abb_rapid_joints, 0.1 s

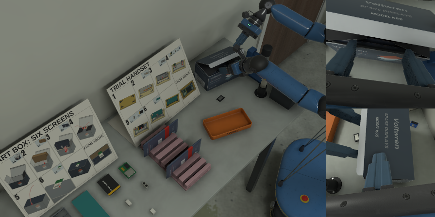R joints 5 22 84 42 -84 118, 646 -117 171, 37 64 -68, 87 -49 0, 0. L joints -17 17 85 17 -60 157, 644 -15 127, 57 -43 -70, -60 -80 0, 80. Torso joints 725. Base. Camera 483 1234 1390, 22 -57 -79, -93 -37 0
T_ROB_R: MoveAbsJ [5.2,22.3,84.2,42.4,-84.2,118.4], vmax, fine, tool0;
T_ROB_R: g_MoveTo 0.0;
T_ROB_L: MoveAbsJ [-17.0,16.8,85.5,16.6,-59.7,157.1], vmax, fine, tool0;
T_ROB_L: g_MoveTo 80.2;
Set_torso [725.0];
Set_base [0.0,0.0,0.0];

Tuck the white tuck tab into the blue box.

T_ROB_R: MoveAbsJ [4.1,22.2,84.0,39.6,-84.8,119.5], vmax, fine, tool0;
T_ROB_R: g_MoveTo 2.1;
T_ROB_L: MoveAbsJ [-17.7,19.4,84.6,12.6,-68.3,159.6], vmax, fine, tool0;
Set_base [0.0,-0.1,0.0];
